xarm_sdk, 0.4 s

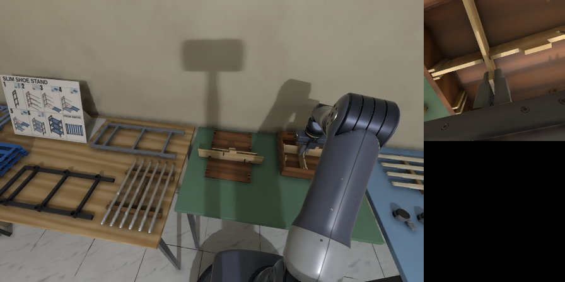R 608 -159 57, 0 0 -100, -1 -100 0, 5. Base. Camera 20 165 718, 67 10 -74, 15 -99 0
arm.set_servo_cartesian([607.7, -159.1, 56.8, 179.9, -0.3, -0.5])
arm.set_gripper_position(35)
base.move(0.0, 0.0, 0.0)

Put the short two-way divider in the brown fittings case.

arm.set_servo_cartesian([607.2, -159.2, 51.3, 179.8, -0.3, -0.5])
arm.set_gripper_position(120)
base.move(0.1, 0.0, 0.0)
